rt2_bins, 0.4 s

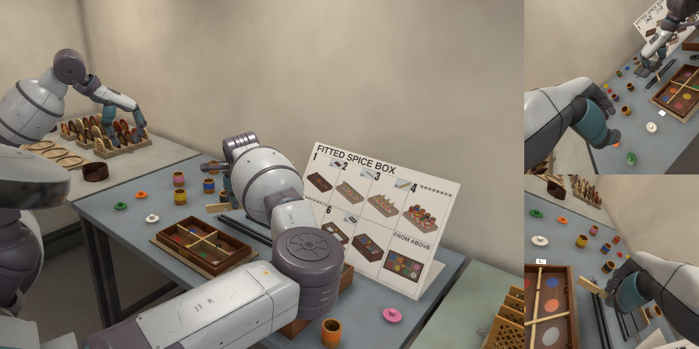R 733 372 900, 7 3 -100, 36 93 5, 0, tips 22 48 153, 33 68 154, 10 67 154. L 496 620 1066, 0 0 -100, -100 0 0, 36, tips 21 -30 153, 30 -86 155, 6 -86 154. Base. Camera 238 -608 1511, 47 77 -43, 86 -51 1

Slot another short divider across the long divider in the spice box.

0 96 135 128 129 123 186 255 128 128 128 128 128 128 128 128 128 128 128 128 128 128 128 179 128 128 128 128 128 128 128 128 128 128 128 128
